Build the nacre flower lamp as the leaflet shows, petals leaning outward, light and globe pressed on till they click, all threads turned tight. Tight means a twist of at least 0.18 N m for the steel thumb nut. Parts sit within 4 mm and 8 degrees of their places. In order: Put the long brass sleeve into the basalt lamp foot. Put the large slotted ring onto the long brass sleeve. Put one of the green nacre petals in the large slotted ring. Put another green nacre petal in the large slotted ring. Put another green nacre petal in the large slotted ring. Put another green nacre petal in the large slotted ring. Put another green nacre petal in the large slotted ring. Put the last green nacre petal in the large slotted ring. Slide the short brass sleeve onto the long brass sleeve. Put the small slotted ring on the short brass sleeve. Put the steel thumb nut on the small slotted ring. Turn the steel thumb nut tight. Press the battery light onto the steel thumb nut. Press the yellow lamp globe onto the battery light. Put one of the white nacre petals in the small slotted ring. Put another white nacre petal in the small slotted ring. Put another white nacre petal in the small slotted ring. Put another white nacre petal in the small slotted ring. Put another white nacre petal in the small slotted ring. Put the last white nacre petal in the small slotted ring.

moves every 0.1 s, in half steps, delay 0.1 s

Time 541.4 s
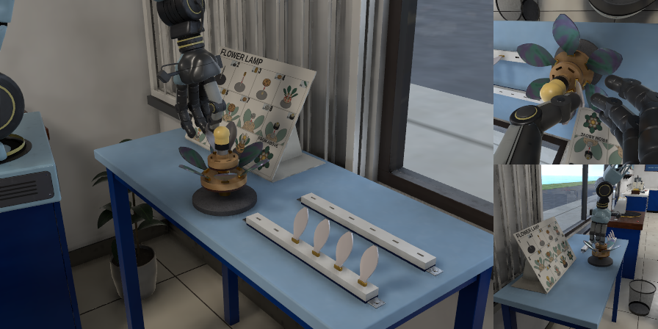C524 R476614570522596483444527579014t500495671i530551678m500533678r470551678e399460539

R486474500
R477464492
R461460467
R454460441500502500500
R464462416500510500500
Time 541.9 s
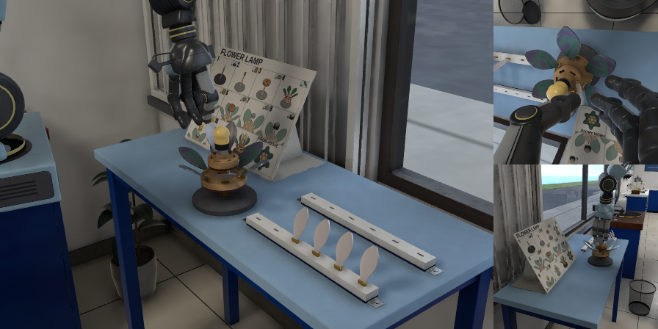C524 R471607567522596483444527579014t500495671i530551678m500533678r470551678e390457532

R485470400500520502500
R519484394500540502500
R549498395500558502500
R576512406502568502500
R589520412500574502500
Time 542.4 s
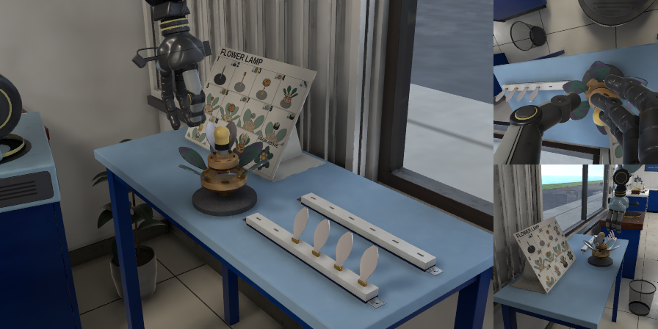C524 R470600541516596479469525591014t500495671i530551678m500533678r470551678e382455521

R597526424500574500500
R599532432500572500500
R598536440500570500500
R597540448500566498500
R593546456500562498500
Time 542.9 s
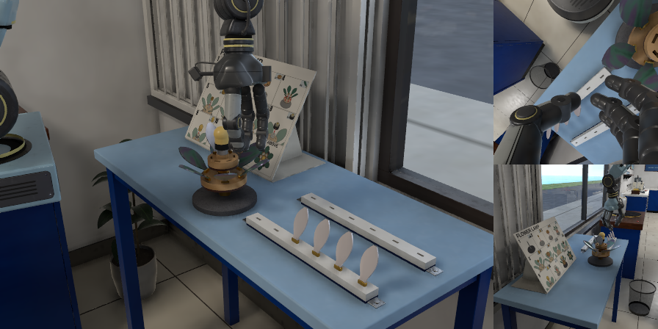C524 R496608520497597476534524591014t500495671i530551678m500533678r470551678e412463531

R589550459500560498500
R584558464500554498500
R573566468500540498500
R557570474501524496500
R534564482501512496500e554544507
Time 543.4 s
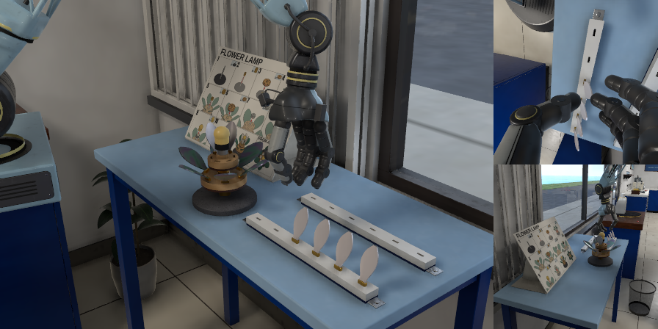C524 R519623510486597481575523562014t500495671i530551678m500533678r470551678e442480535

R514554488
R501542492
R495530493
R494520497
R496512499
